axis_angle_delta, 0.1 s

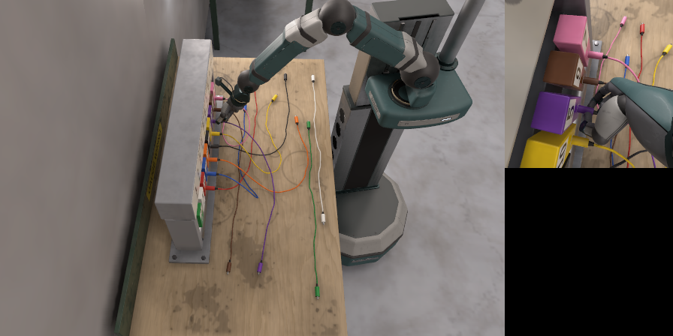R -48 -638 108, 40 -67 -62, -65 27 -71, 0, tips 17 37 106, 18 59 107, 7 45 64. Base. Camera 940 -668 1340, -53 9 -84, 16 99 0

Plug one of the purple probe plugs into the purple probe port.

position: -0.1 0.1 0.0; rotation: 0.36 -0.21 -0.91 0.1; gripper: 1.0; thumb: 0.1 -0.9 0.1; index: -0.1 0.8 0.0; middle: 0.0 -0.1 0.7
base: 0.0 0.0 0.0
